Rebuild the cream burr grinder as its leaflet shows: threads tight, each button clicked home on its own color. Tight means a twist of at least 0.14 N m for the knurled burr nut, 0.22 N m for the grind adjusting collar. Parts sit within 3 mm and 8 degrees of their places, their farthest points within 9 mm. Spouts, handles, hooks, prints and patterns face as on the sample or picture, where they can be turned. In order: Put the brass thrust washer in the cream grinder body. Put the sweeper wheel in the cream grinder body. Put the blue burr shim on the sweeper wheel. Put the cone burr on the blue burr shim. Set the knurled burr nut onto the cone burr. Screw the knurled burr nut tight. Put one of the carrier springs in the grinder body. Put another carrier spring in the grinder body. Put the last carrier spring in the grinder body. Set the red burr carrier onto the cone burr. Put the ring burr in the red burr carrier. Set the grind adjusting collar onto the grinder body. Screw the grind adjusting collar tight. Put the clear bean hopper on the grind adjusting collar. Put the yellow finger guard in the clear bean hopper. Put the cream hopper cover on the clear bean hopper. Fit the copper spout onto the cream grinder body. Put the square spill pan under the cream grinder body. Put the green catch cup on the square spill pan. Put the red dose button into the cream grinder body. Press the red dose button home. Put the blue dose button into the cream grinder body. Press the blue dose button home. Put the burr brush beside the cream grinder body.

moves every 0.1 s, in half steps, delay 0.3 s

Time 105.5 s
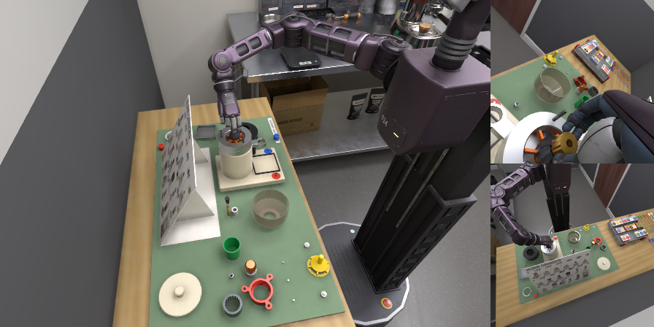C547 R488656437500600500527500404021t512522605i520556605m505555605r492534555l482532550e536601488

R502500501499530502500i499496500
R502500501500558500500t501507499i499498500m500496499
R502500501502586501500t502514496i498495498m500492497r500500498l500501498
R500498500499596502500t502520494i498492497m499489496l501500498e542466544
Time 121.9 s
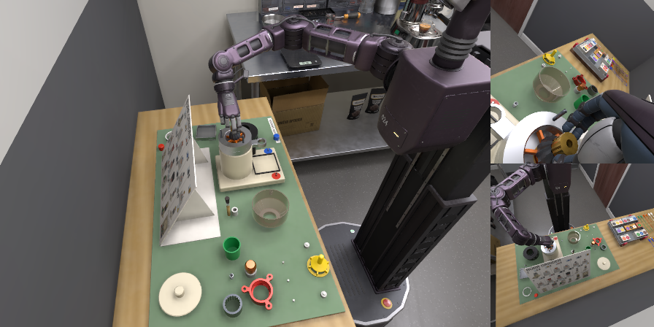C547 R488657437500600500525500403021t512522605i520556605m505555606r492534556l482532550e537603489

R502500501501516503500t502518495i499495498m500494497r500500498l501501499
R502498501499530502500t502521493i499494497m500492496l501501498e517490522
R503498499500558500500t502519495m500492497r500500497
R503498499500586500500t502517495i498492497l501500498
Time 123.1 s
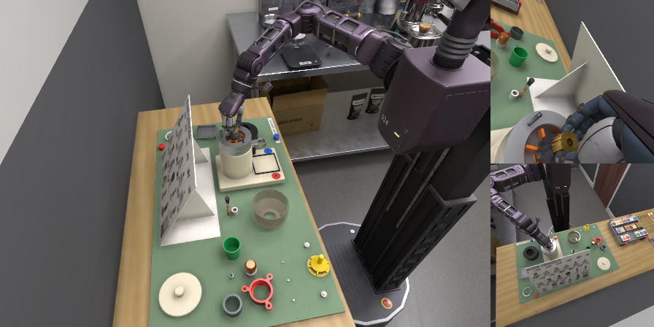C547 R488657437500600500426500432016t511525604i520554605m505554605r492533550l482533545e548595501

R501498498499606502500
R501498498499608502500e449482435
R501498498499606502500t504522492r500501499l500501500e447452414
R501498498500606500500e450424392
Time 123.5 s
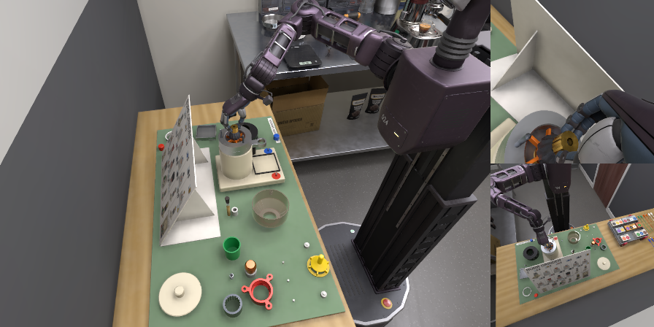C547 R488657437500600500400500493016t512525604i520554605m505554605r492534548l482534543e542595495

R501498498500606500500e459416376
R501496498500608500500e470424372
R501496498500602500500r499501499e480446383
R501496498500570500500e490470422
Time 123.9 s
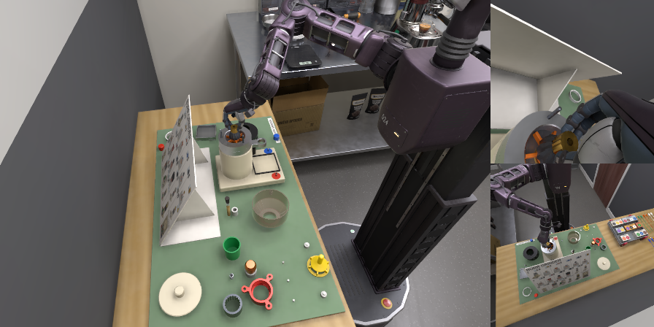C547 R488657437500600499427500569016t512525604i520554605m505553605r492535547l482535543e532583475

hold
R502496501500506500500
hold
R501496498
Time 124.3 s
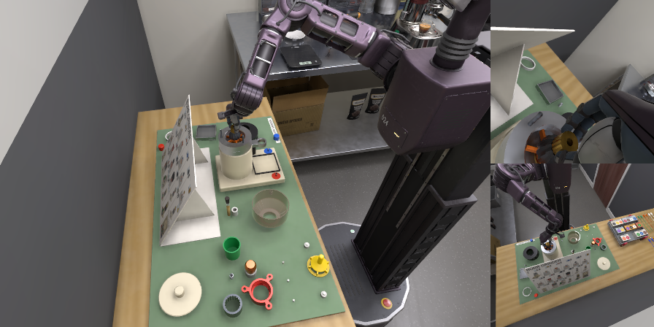C547 R488657437500600500468500595016t512525604i520554605m505553605r491536547l482535543e530576459

hold
Rt502513496i499493498m500494497
R501496498500496500500t500501500i500499500m500499500e503492497
R501496498500474500500t500498500i500502500m500502500e508484506
R502496496500436500500t500497500i500504500m500504500
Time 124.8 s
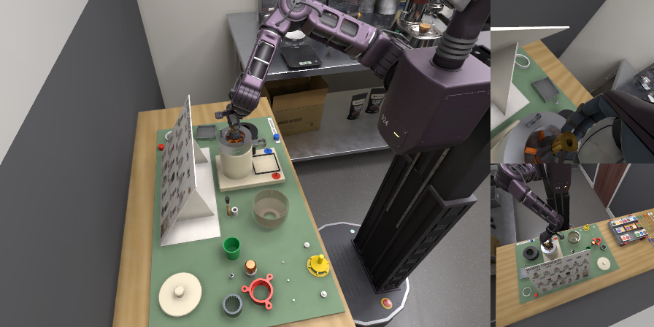C547 R488657437500600500468500595016t512524604i520553605m505553605r491536547l482535543e530576459

R503498497500406500500t500495500i500507500m500507500r500500501l500500501
R504500500500394500500t501496500i500505500r500499503l500498502e526514598
R505502498500392500500t501498500i500502500m500503500r500498506l501497503e530552628
R503502499500392500500r500500504l500499503e541578639
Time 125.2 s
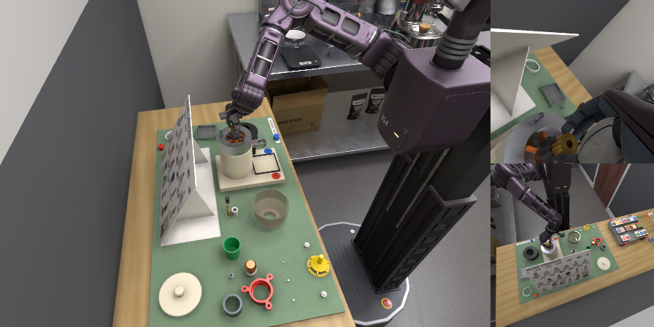C547 R488657437500600500443500582023t512521605i520557605m505557606r491536547l482535543e533572464

R503500499500390500500r500500502l500500502e550592628
R502498501500390500500r500500502l500500502e555584606
R502498501500396500500e549562578
R502500501500402500500
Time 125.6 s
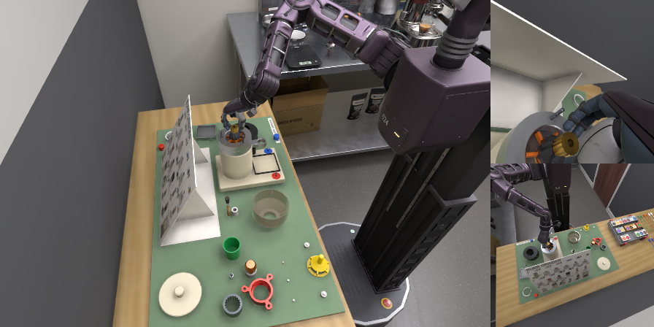C547 R488657437500600500402500521029t513518605i520560605m505561606r491535552l482533546e540585489

R503502499500410500500r500500502l501500501
R501500498500416500500l501500501e512512514
R498498499500418500500l501500501
R500500500500416500500l500500501
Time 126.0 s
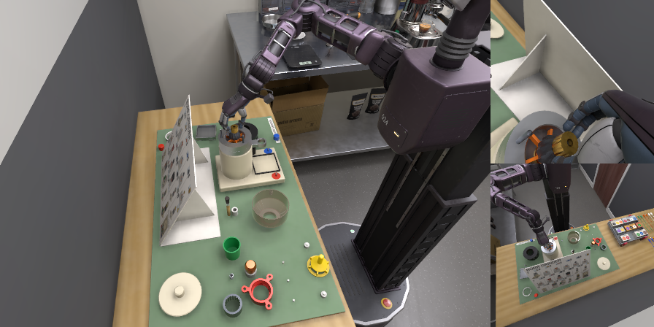C547 R489657437500600501412500452029t513518605i520560605m505561606r491534553l482533548e547593500

R501500498500408500500l500500501
R503500497498400499500
R504498495498394499500
R504498495500400500500
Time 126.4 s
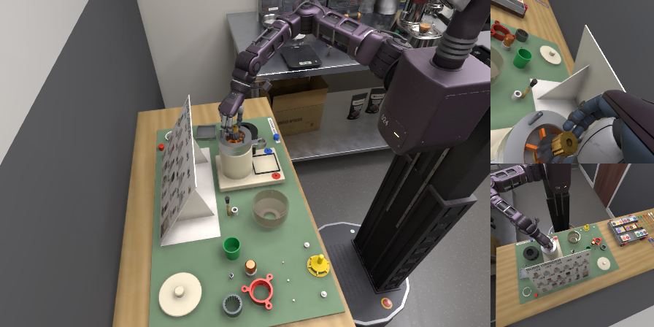C547 R488657437500600501452501412029t513518605i520560605m505561606r491534555l482533549e546598499

R502498494500432500500
hold
R503498499500494500500
hold
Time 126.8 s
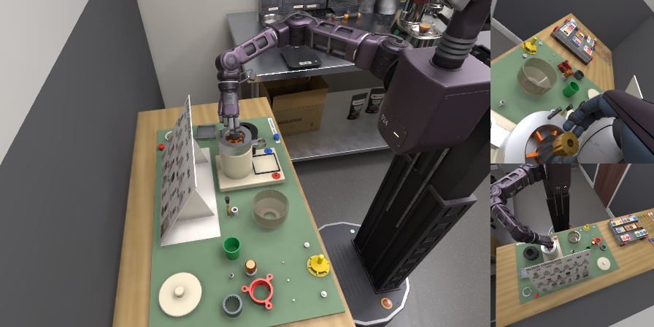C547 R488657437500600500522500402029t513518605i520560605m505561606r491534555l482533550e537603490

hold
R503500499502502501500t500506500i500495500m500494500
hold
R503498499500504500500i500495500m500494500
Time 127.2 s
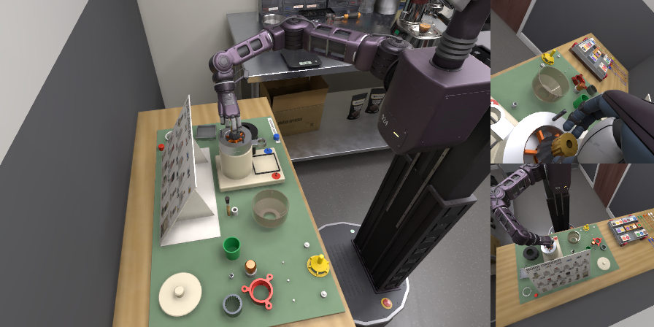C547 R488657437500600500525500403029t513518605i520560605m505561606r491534555l482533550e537604489

Rt500500499i500495500m500494500e502492501
R503498499499504502500i500495500m500494500
R503498499501506503500t500501500i500498500m500498499
R503498499500516500500t501512498i499497499m500496498
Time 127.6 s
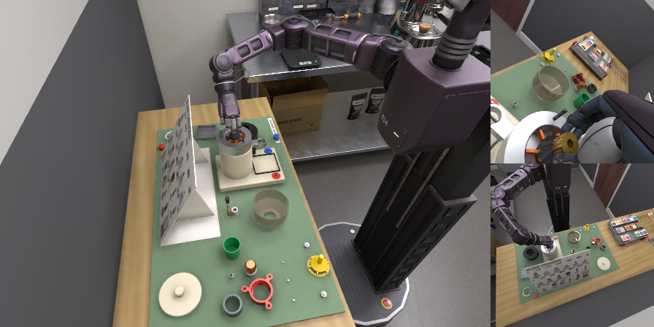C547 R488657437500600500523500403020t513522605i520555605m505555606r491534555l482533550e537603490

R502498501500530500500t502521494i498493497m500492495r500500498l501500498
R502500501500552500500t503526491i498490496m500488494
R501498498500574500500t502520493i498491497m500489495r500500498
R501498498500584500500t502521492i498489496m499487494r500500498l501500498e539474541
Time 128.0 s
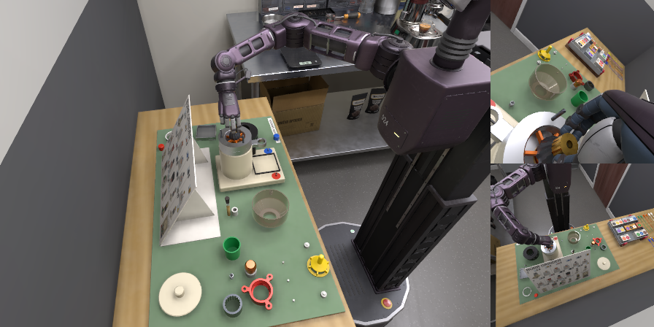C547 R488657437500600500512500401017t512523604i520553605m505554606r491534555l482533549e539602492

R501498498499588502500t502522492r500500498
R500498500499584502500r500500498l500500498
R500498500499580502500r500500498l500500498
R500498500500572500500e508488506
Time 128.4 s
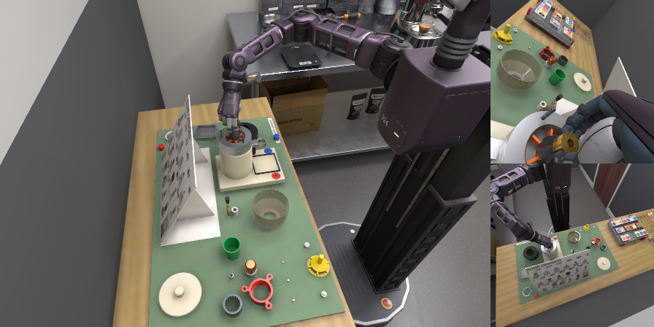C547 R488657437500600500466500406016t513524604i520553605m505554606r492534552l483533547e546598499

R500498500500562500500r500500498l500501498
R500498500500556500500t502520493m500488495r500501498
R500498500500554500500t501516495i499492497m500490496r500501498
R500498500500554500500t502518494i499491497m500489495r500501498l500501499
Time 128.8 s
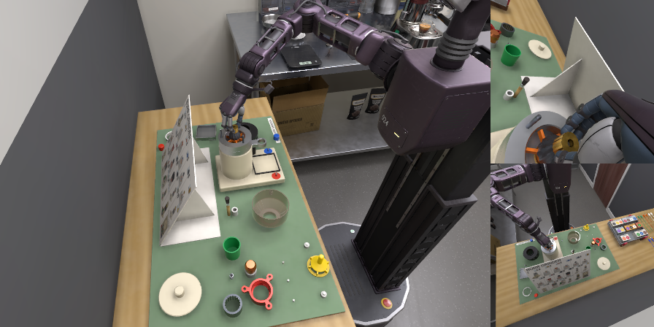C547 R488657437500600500424500436016t513524604i520553605m504554605r492534550l482533545e548595501

R500498500499554502500t501516495i499492498m500490496
R500498500499554502500t501519494i498491497m500489495r500501499
R500498500500554500500t501516495i498492498m500490496l500501499
R503498499500554500500t501519493i498491496m499489495e477488473
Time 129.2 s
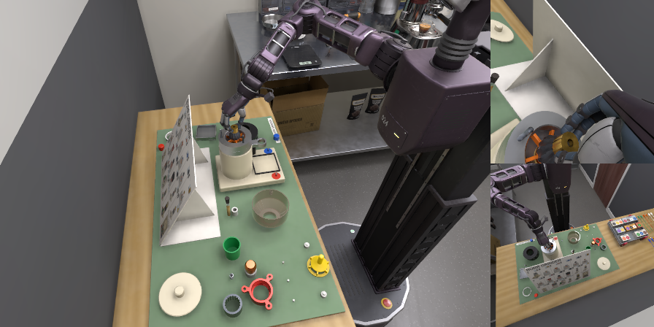C547 R488657437500600500405500468016t513524604i521553605m505554605r492535548l482534543e546595499

R503498499500552500500t502522492i498490496m499488494
R502498501500552500500t502521493m499488495
R502498501500552500500t501515495i498493498m500491496e474484463
R503498499500552500500t501518494i498492498m500490496e472470453
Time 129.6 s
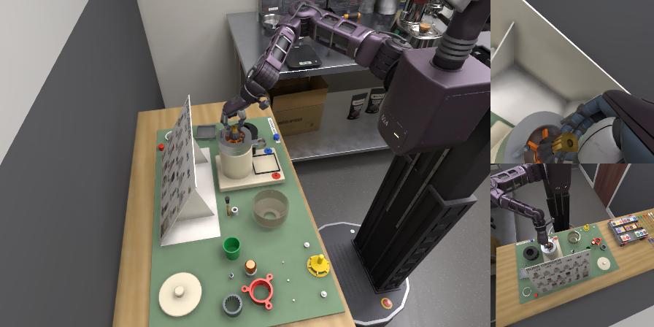C547 R488657437499600500400499504016t513524604i520552605m505554605r492536547l482535542e541594494

R503496499502552501500t501520493i498491497m500489495e474458448
R503496499500552500500e476460444
R503498499500552500500t501516495i499493497m500491496e479462443
R504496502500554500500e482460440
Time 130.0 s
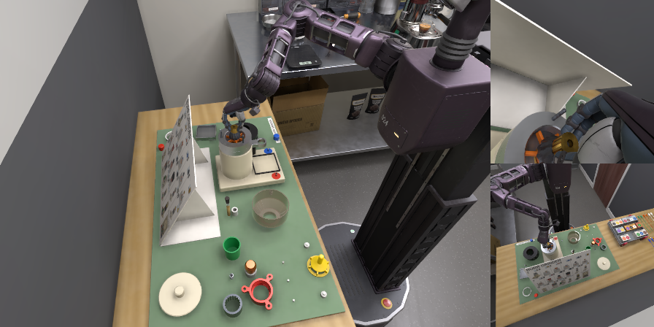C547 R488657437500600499408500539016t513524604i520553605m505553605r492536547l482535542e536589485

R504496500502552501500i499493498e484460436
R503496499502552501500t503517495m499490496e487464438
R504496500500552500500t504519494i498492498m499488495e490468437
R504496500500552500500t506522492i498491497m499487494e493474440
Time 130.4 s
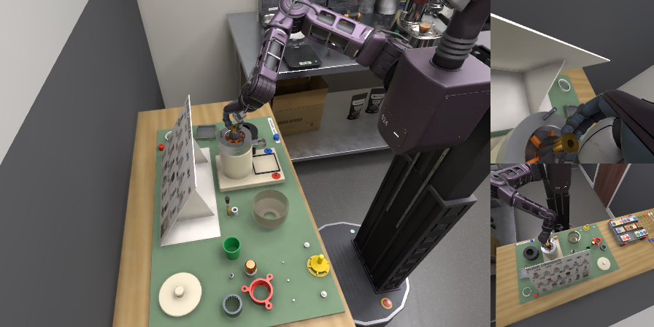C547 R488657437500600500428500570016t511524604i520552605m506554605r492536547l482535542e532582473

R504496500500552500500t507523492m499486494e493480445
R506496501500536500500t508523492
R504498500500498500500t509523492
hold
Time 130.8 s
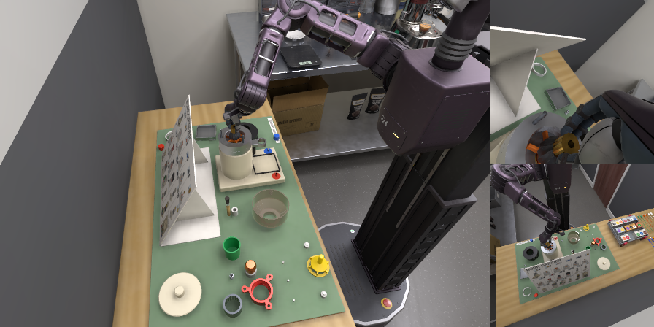C547 R488657437499600500458500591016t508524604i520551605m506554606r492536547l482535542e530576461

Rt511523491
hold
hold
R504498500500504500500
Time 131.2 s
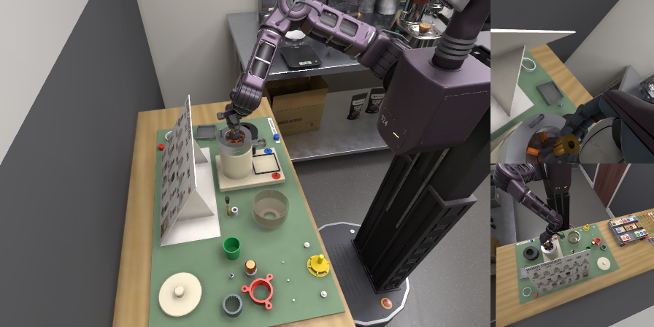C547 R488657437499600500461500592016t509524604i520550605m506554606r492536547l482535542e530576460

R504498500500508500500t511523491
R505498498500510500500
R505498498500510500500
hold
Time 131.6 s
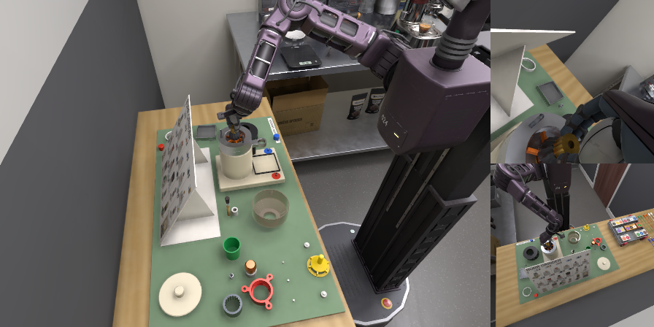C547 R488657437499600500464499593015t509524604i520550605m506554606r492536547l482535542e530576460

Rt512523492m499485493
hold
hold
Rt506512497i499496499m498492497e502496496
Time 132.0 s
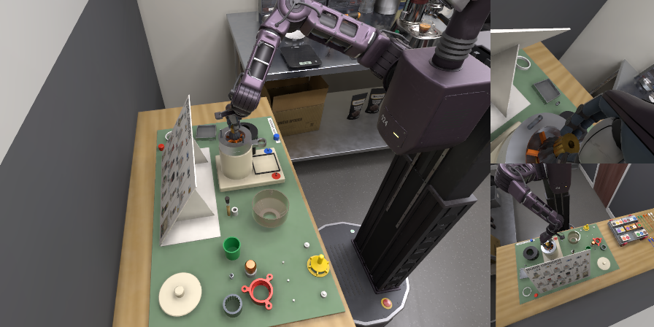C547 R488657437499600501468499595016t510524604i520550605m507554606r492536547l482535542e530576459

R503496497t499500500i499500500m499500500
Rt499498500i500502500m500502500e503490493
Rt500496500i500504500m500504500
R505498498t501494500i500508500m500506499r500500501l500499501
Rt502496500i500509500r500499504l500499503
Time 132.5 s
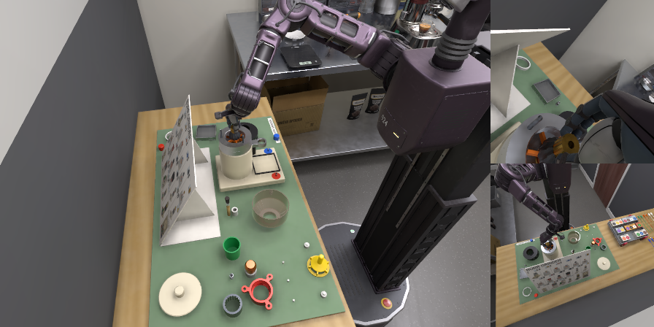C547 R488657437499600500468499595019t509522604i520552605m506556606r492536547l482535542e530575458

Rt502498500m500502499r500499503l500498505
Rt502500500i500502500r500499505l500500504
Rm499499500l500500502
Rr500500503l500500501e501494492
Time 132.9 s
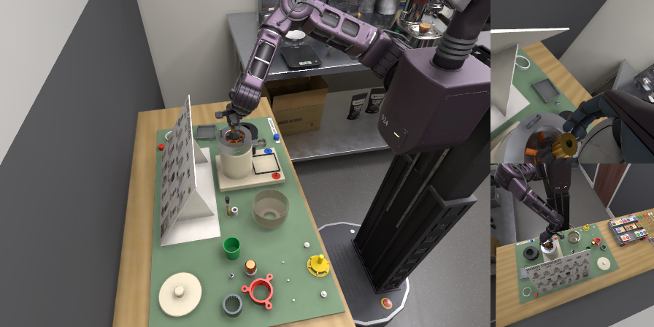C547 R488657437499600500468499595031t511518604i520561605m506561605r492535550l482534545e530575458

R503496497500502500500r500499503l501499503
hold
R503490497500500500500
R502482496
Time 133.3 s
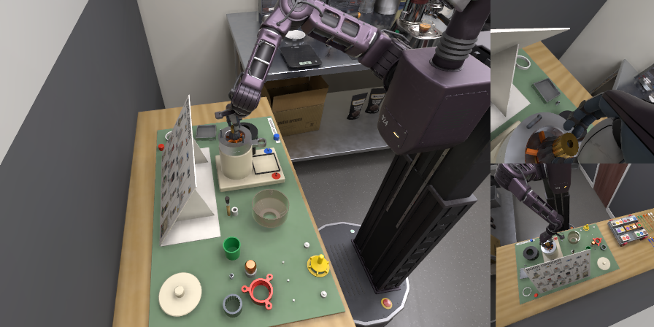C547 R488657437499600500468499595030t512518604i520561605m505561605r492534554l482533548e530574457

R503470497e510478498
R503462497e515466489
R503468497e514468488
R503482499e509482495
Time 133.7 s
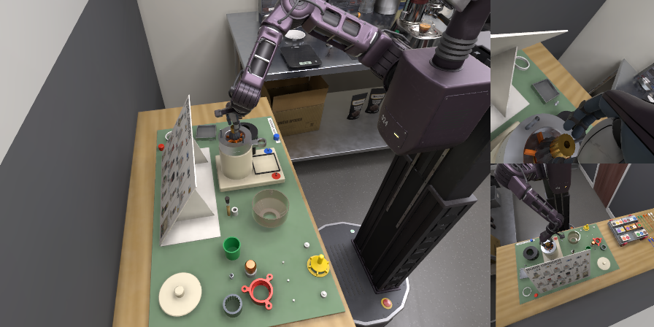C547 R488654437499600500468500595030t512518604i520561605m505560605r492533556l482533550e531572457

hold
hold
hold
R483496514t501504500i500496500m500496500
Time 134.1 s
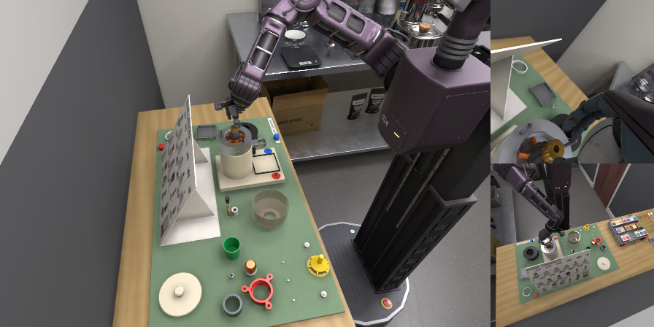C547 R488650437499600500468500595030t512518604i520561605m505560605r492533556l482533550e533567455

R462492534500502500500t501505499i500498499m500497499
R443490558t500504500i500496500m500497500
R432490573500502500500t501507499i499497500m500497499r500500499l500500499
R430488583500502500500t500500501i500498501m500499501r499500500l500499500
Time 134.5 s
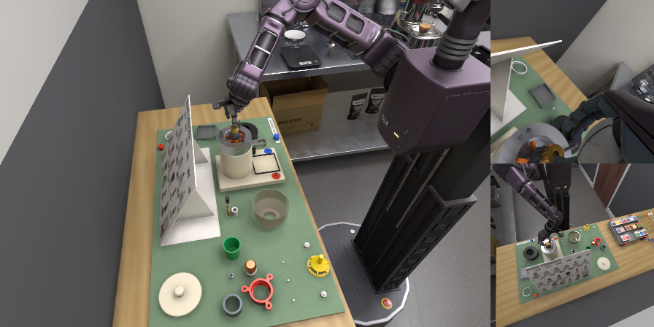C547 R484649440499600500469500595025t513521604i520558605m505558605r492533556l482533550e533569457

R434486589502504501500t500506499i500498500m500497500r500500499l500500499
R443484598t500498500i501500500m500501500r500500501l500500501
R455484605501504503500t500498500i500501500m500501500
R474484611499504502500i500501500
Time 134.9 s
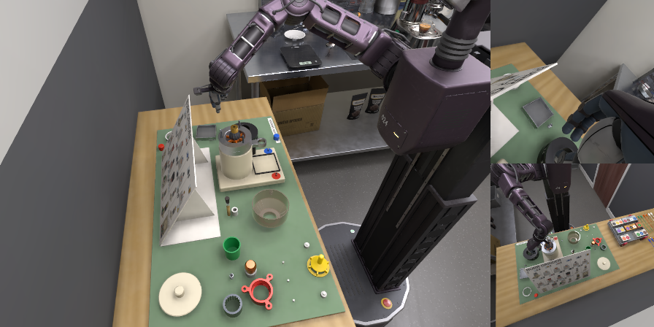C547 R469647459500600500471500596017t513526604i520555605m505555605r492533555l482533549e531574463

R494488611500504500500
R514496604
R526508596502504501500
R530532582r500500499e527530568
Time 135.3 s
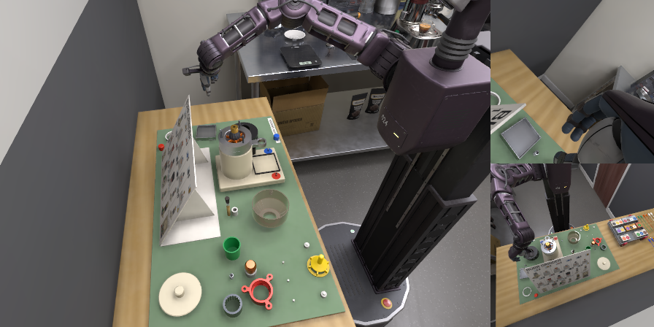C547 R464645478500600499473501596021t513523604i520556605m505556605r492533556l482533550e533579473

R526554566e523552564
R520582550500504500500e513566547
R515598537e501574529
R510600522e495570513
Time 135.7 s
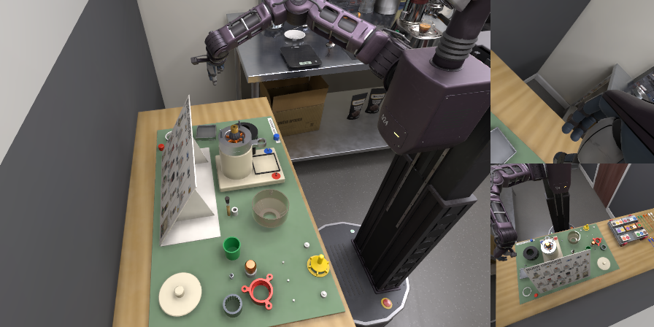C547 R469651495500600500475500597021t513523604i520556605m505556605r492533555l482533550e538584487

R507590509502502501500e492566503
R505572504
R504550502
R503526499499500502500
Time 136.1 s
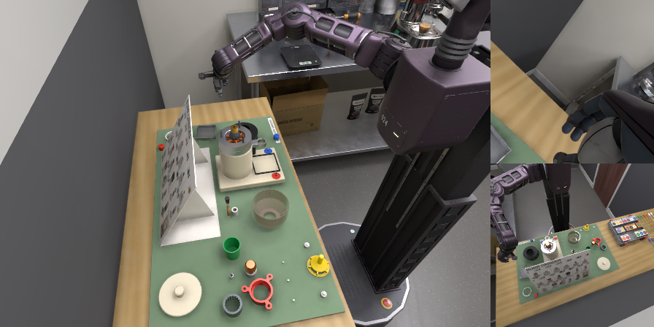C547 R471670501500600500477500597021t513522604i520556605m505556605r492533555l482533550e538598490

hold
hold
hold
hold
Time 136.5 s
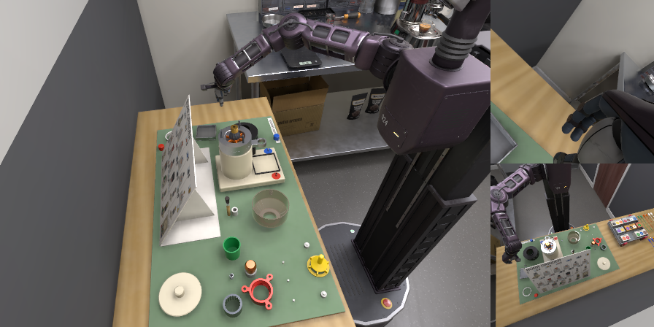C547 R471677502500600500477500597021t513522604i520556605m505556605r492533555l482533550e537603489

hold
hold
R503496497
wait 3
R503504499
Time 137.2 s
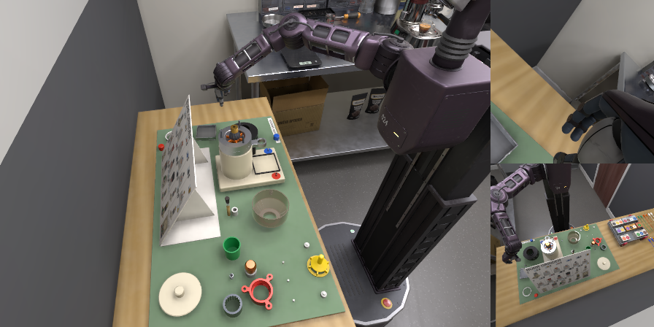C547 R471677502499600500477500597021t513522604i520556605m505556605r492533555l482533550e537603489

R503516499e499518497
R501532498e499536497
R501542498e500546500
R501538498e500542500
R503524499e498526499
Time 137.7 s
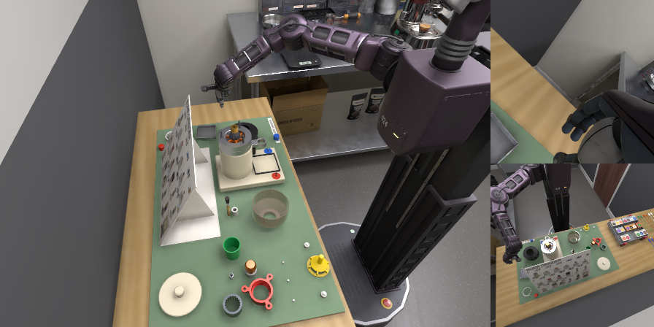C547 R471681502500600500477500597021t513522604i520556605m505556605r492533555l482533550e537606489

Re498510499
hold
hold
R503500499
